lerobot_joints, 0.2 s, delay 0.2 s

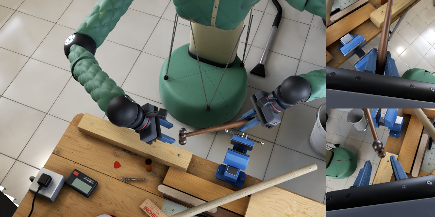R joints 75 15 -53 79 -77 96 -55, 827 113 182, -31 57 -76, 87 49 1, 44. L joints 83 77 -75 124 -82 54 -9, 689 314 146, 41 -55 -72, -81 -59 -1, 17. Torso joints 497. Camera 1375 328 1300, -48 -21 -85, -39 92 -1
{"right_j1.pos": 75.0, "right_j2.pos": 14.6, "right_j3.pos": -53.3, "right_j4.pos": 79.0, "right_j5.pos": -77.4, "right_j6.pos": 96.2, "right_j7.pos": -54.8, "right_grip.pos": 40, "left_j1.pos": 82.9, "left_j2.pos": 76.9, "left_j3.pos": -75.0, "left_j4.pos": 123.8, "left_j5.pos": -81.9, "left_j6.pos": 54.0, "left_j7.pos": -8.9, "left_grip.pos": 16, "t1.pos": 496.9}

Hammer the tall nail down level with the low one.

{"right_j1.pos": 74.4, "right_j2.pos": 11.9, "right_j3.pos": -54.9, "right_j4.pos": 78.3, "right_j5.pos": -77.1, "right_j6.pos": 97.1, "right_j7.pos": -57.8, "right_grip.pos": 37, "left_j1.pos": 82.5, "left_j2.pos": 77.3, "left_j3.pos": -74.6, "left_j4.pos": 122.9, "left_j5.pos": -79.6, "left_j6.pos": 53.2, "left_j7.pos": -12.0, "left_grip.pos": 0, "t1.pos": 497.0}
